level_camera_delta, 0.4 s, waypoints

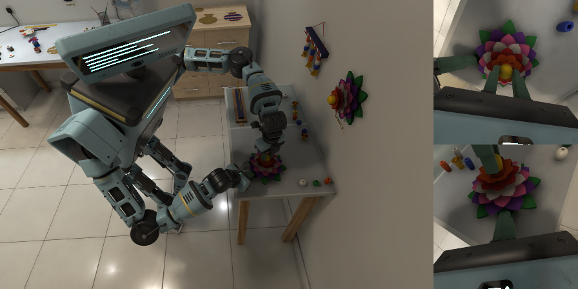R 102 856 513, 62 62 48, 61 0 -79, 0. L 170 799 566, 0 100 1, 88 0 48, 26. Base. Camera 881, -4 78 62, 100 5 0

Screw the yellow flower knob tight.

R499505499499500501500 L500500500500500500515 B500500500
